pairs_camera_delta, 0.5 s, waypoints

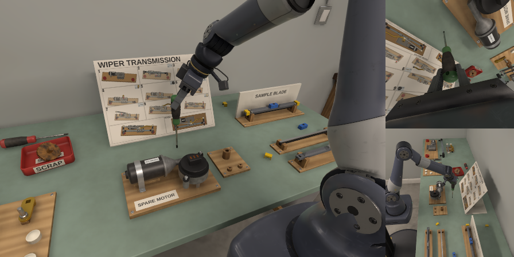R -51 -83 667, -54 66 53, -13 56 -82, 32. Base. Camera 1359, 4 -83 -56

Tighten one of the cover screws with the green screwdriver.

position x=-1 y=+9 z=+6 rotation rx=+0.1 ry=+0.0 rz=+0.1 grip=-1 | base forward=+0 left=+0 turn_left=+0.0
